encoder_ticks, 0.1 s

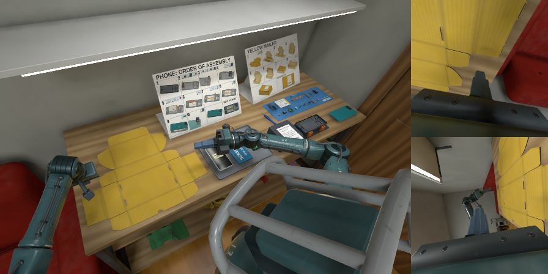R joints 68 56 -77 107 -17 22 -3, 501 -64 165, 31 95 -5, 8 -8 -99, 0. L joints 80 52 -73 81 73 -79 28, 600 337 66, 35 -1 -94, 0 100 -1, 0. Torso joints 260. Base. Camera 64 186 792, 55 -36 -75, -48 -87 6
2823,2690,1172,3266,1856,2301,2015,0,2954,2636,1219,2969,2879,1145,2366,0,260,0,0,2048

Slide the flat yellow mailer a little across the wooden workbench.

2827,2693,1144,3335,1923,2084,2135,0,2954,2635,1219,2969,2878,1145,2366,0,260,0,0,2048
